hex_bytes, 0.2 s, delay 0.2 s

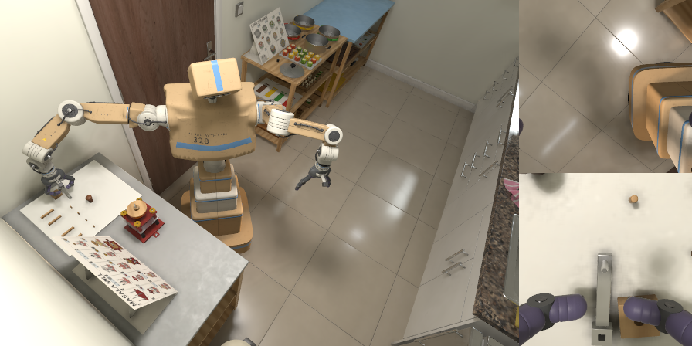R -812 1249 768, 0 100 0, -68 0 -74, 25, tips 0 -21 130, 0 20 131. L 353 1050 741, 0 100 0, -98 0 -18, 126, tips 0 75 146, 0 -74 147. Base. Camera 1305, 8 79 60, 99 -10 0

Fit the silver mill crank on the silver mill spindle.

7EB7F28787F3800800CCE800800800800800800800800800800800800000800800800800800800800800800
